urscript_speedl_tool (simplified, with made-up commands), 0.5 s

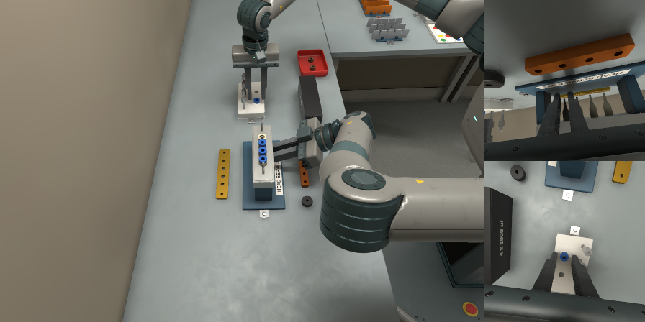R 10 674 776, 0 100 0, -100 0 1, 31. L 21 699 550, -85 50 13, -15 0 -99, 16. Base. Camera 729, -4 79 61, 100 5 0

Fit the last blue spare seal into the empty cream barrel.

right: speedl(in_tool([0.002, 0.001, 0.036, 0.00, 0.00, 0.00]), a=5)
right: rq_move(194)
left: speedl(in_tool([0.000, 0.000, 0.000, 0.00, 0.00, 0.00]), a=5)
left: rq_move(224)
set_base([0.000, 0.000, 0.000])
